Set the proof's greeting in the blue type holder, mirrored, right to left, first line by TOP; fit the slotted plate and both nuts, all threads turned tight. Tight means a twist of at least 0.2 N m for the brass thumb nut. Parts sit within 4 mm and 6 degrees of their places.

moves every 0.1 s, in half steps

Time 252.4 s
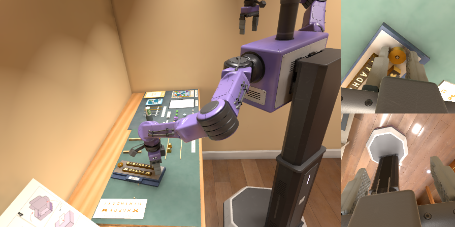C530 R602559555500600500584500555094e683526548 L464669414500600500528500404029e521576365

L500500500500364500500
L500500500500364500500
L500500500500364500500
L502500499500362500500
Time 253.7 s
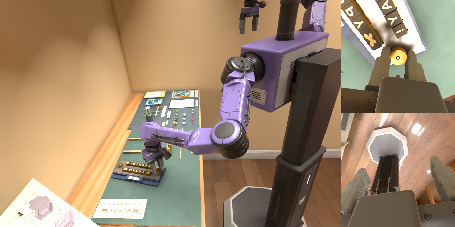C530 R602559555500600500584500555094e683526548 L464670415500600500584500554025e530594366

L500500500500506500500
L500500500500538500500
L500500500500574500500
L500500500500608500500
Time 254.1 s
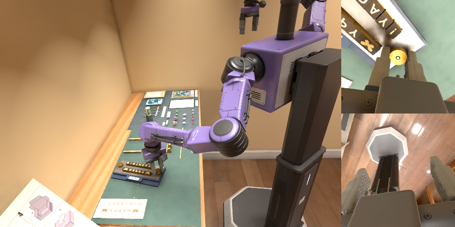C530 R602559555500600500584500555094e683526548 L464670415500600500596500526025e529592365

L500500500498626501500
L502500499498634501500
L502500499498636501500
L502500499500638500500
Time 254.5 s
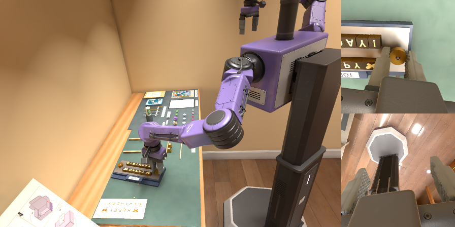C530 R602559555500600500584500555094e683526548 L464670415500600500583500444025e524584365

L503500501500638500500
L503500501498638501500
L502500499498636501500
L502500499498638501500
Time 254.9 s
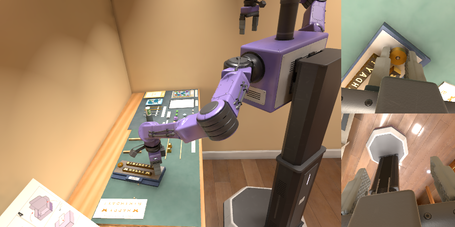C530 R602559555500600500584500555094e683526548 L464670415500600500508500400025e520577365

L502500499499638498500
L504500499497638499500
L502500499500636500500
L502500499500636500500
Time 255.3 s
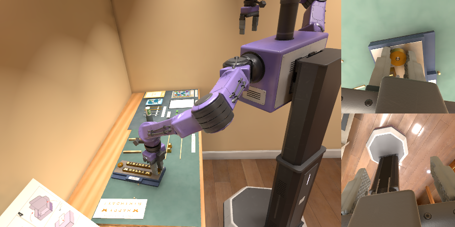C530 R602559555500600500584500555094e683526548 L464670415500600500427500432024e517571366

L500500500500638500500e483470511
L500500500500638500500
L500500500500638500500
L500500500498636501500
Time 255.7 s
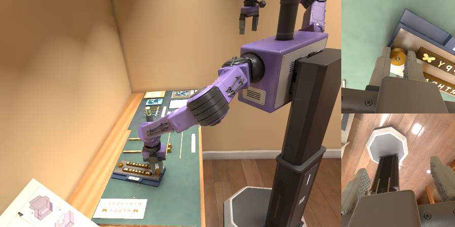C530 R602559555500600500584500555094e683526548 L464670414500600500401500514024e515566368

L503500501498638501500
L503500501500638500500
L503500501500638500500
L503500501500636500500
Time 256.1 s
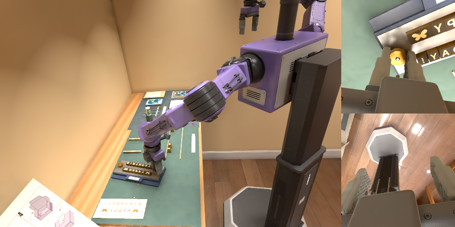C530 R602559555500600500584500555094e683526548 L464670415500600500449500586024e513563369

L503500501500634500500e490482508
L502500499500616500500
L504500499500590500500
L504500499500552500500
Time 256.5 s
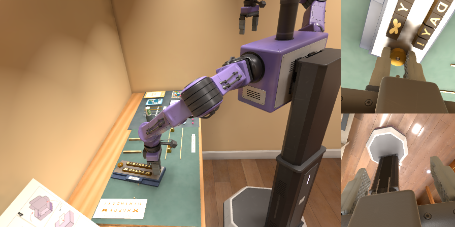C530 R602559555500600500584500555094e683526548 L464670415500600500516500599024e511561371

hold
hold
hold
L504500499499500498510
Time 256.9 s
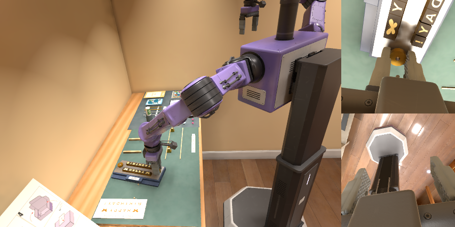C530 R602559555500600500584500555094e683526548 L464670415500600500521500598024e511561371

L504500499499500498506
hold
hold
L498498501500494500500
